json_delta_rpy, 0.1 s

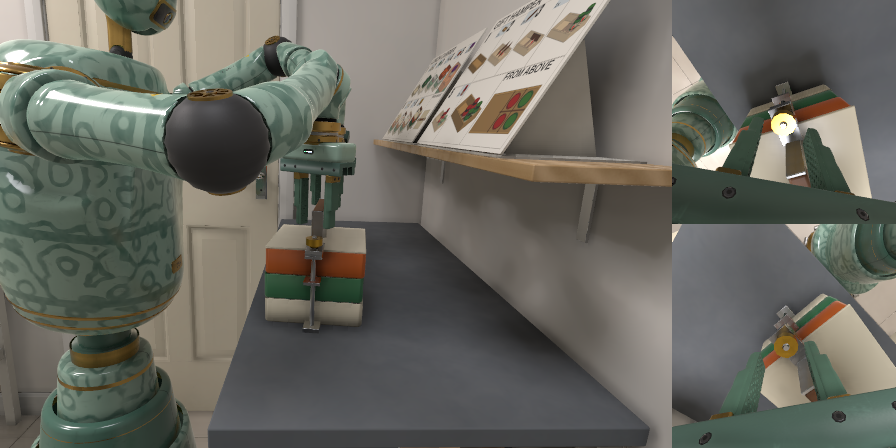R 424 -153 196, 0 -1 -100, -82 57 0, 42. L 447 53 191, 0 -1 -100, 78 -63 0, 42. Base. Camera 415 -803 335, 6 97 -22, 100 -6 4

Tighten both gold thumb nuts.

{"right": {"position": {"x": 0.4, "y": -0.3, "z": -10.7}, "rotation": {"roll": 0.0, "pitch": -0.4, "yaw": 1.3}}, "left": {"position": {"x": 0.1, "y": 0.1, "z": -10.2}, "rotation": {"roll": 0.0, "pitch": 0.0, "yaw": 1.2}}}
